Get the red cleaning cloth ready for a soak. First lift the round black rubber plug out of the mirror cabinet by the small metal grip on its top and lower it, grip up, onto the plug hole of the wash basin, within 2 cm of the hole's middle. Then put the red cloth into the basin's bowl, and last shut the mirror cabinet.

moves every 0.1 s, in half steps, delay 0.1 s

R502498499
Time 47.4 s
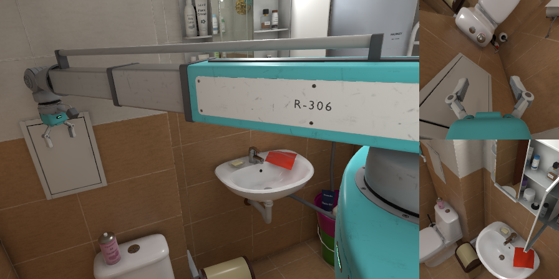C522 R376574439500600500460500408070e397525426

R502494499
R502482499e500484500
R502472499e500474500
R502472499e500474500
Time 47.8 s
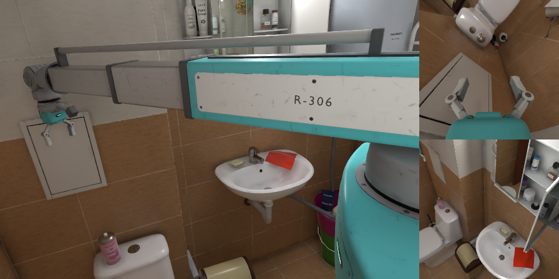C522 R376571439500600500460500408070e397522426

hold
hold
hold
R526498517504520507500
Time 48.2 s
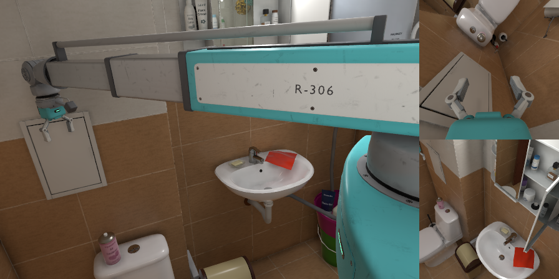C522 R376569439500600500460500408070e397520426

R553496536509540516496
R577494551512556524500
R586492559513564527493
R591490561512568532500
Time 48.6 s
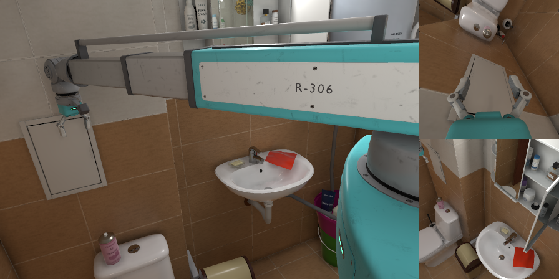C522 R390568449486599510429497430063e417520429

R594486565511568534497
R599482567509568535500
R604480570507568536497
R607478571505566536500
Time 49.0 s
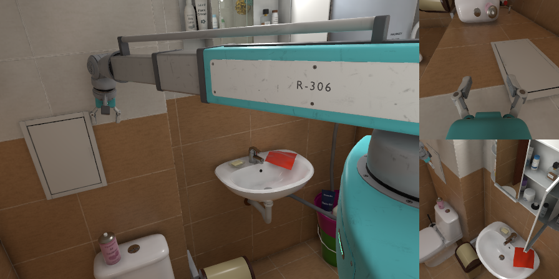C522 R411565463471592527406479472058e443520433

R608478571503564537500
R610478570501560535500
R612478569499558536496
R612480567496556535500
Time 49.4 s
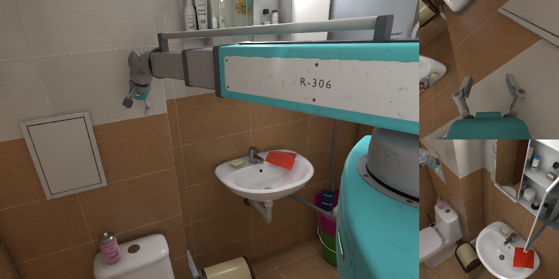C522 R434560478463583543413454514055e468520438

R612480567494552535496
R611482565494550533500
R614484567492550534500
R613484565492548534500
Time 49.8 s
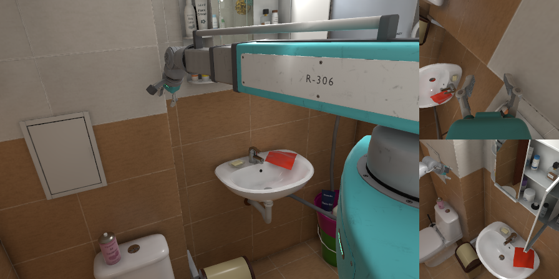C522 R458557492461575553439436546051e490520445

R613486565489546533496
R613488565489544533500
R615488566488544533497
R615490564488544533500
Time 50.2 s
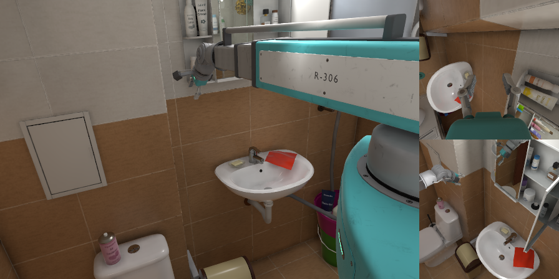C522 R482554506461570560476430567046e511520454

R612492563488542533500
R613494565488542533500
R613494565488542533497
R615494566486540534500
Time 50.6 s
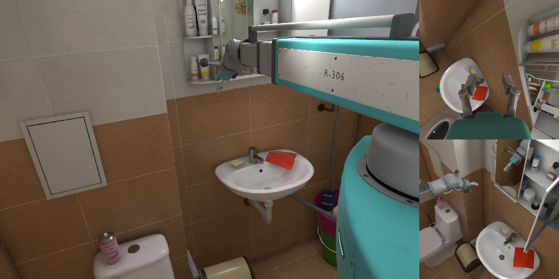C522 R507553520464567565516436575043e530520464

R613494565486540534500
R614496567486540534500
R612496567486540534496
R610494568488538533500
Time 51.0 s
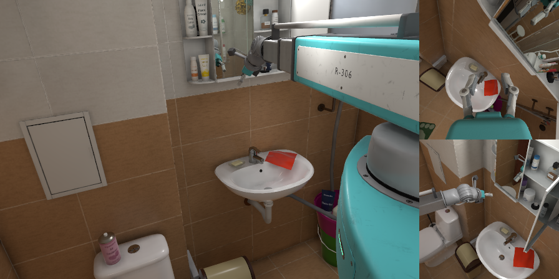C522 R531552534466565568552453571040e550520477

R610494570488538535500
R610494574488540535500
R606496576488538535500
R596496579488536533500
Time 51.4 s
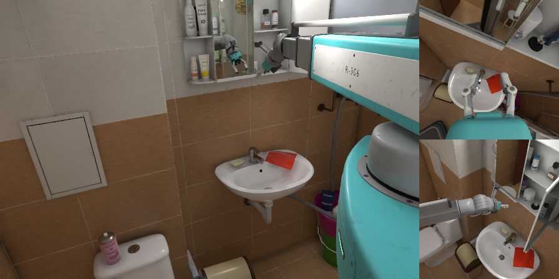C522 R554551550469563571580477555039e569520491

R584496580491532530500
R558498582493526523497
R530500581495520516500
R512500572495514512500
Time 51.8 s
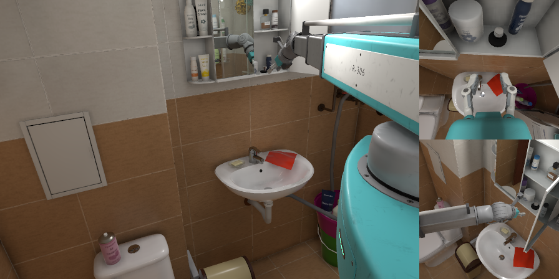C522 R567550567471562573592496539036e579520507

R504500558498510507500
R501498531
hold
R501498497500500500500
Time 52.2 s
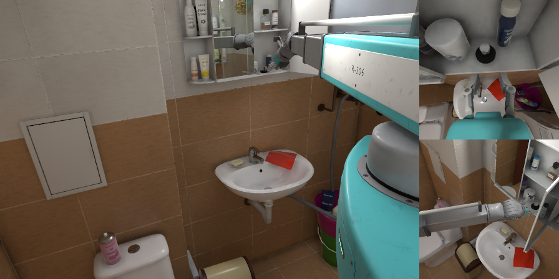C522 R567550575473562574594500535036e579520515

hold
hold
hold
R494500514
R487500531
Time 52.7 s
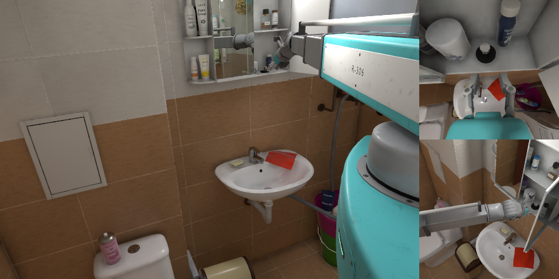C522 R567550575472562574594500535036e579520516

R482500541501498502500
R480498542
R482498537
R483498533
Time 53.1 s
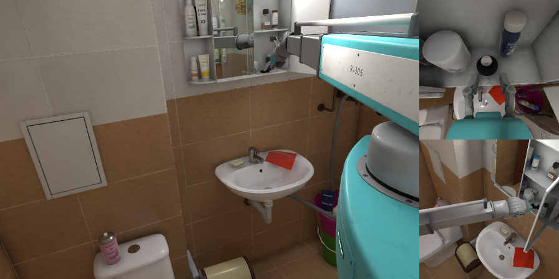C522 R563550584471561574593500536036e576520524

R487498525500498500500
R491498519
R497498511
hold
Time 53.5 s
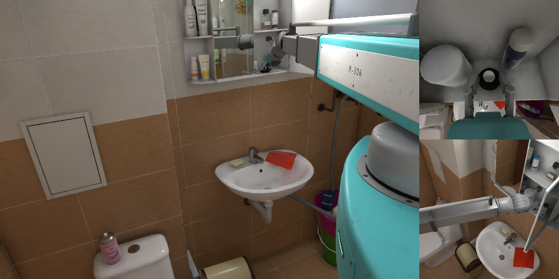C522 R561550589471561573593500537036e574520529

R500500500500500500465
hold
hold
hold
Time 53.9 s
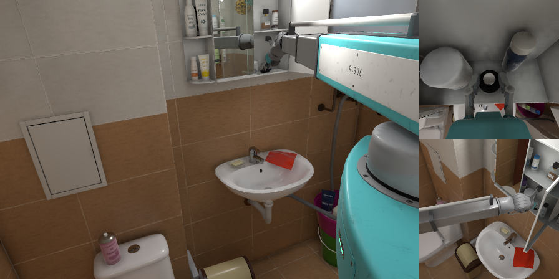C522 R560550589471561573593500537026e574520529

hold
hold
hold
hold
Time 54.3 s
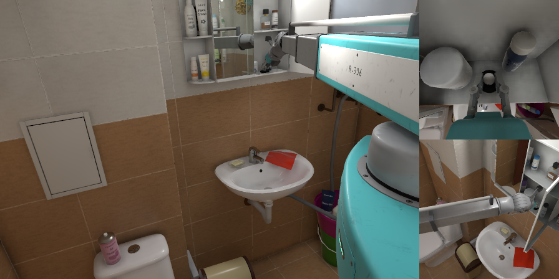C522 R560550589471561573593500537019e574520529

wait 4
R504500499
hold
hold
hold
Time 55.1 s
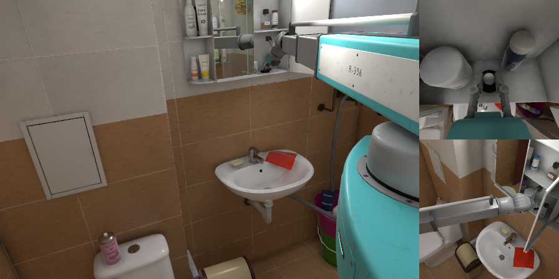C522 R561550589471561573593500537019e574520528

R501492497505500503500
R503484491510500505500
R514484464509500503500
R526488435507500502500
R527496420502500499500
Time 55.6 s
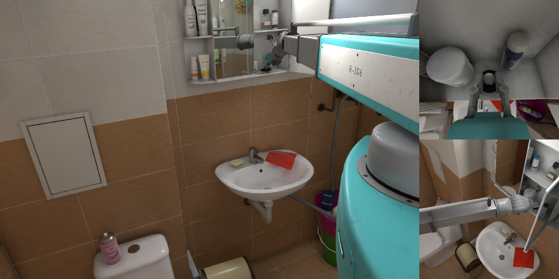C522 R563548584469556577593500537019e577520519

R520504418496500499500
R509516424491500497500
R498522434486500494500
R490522442483500493500
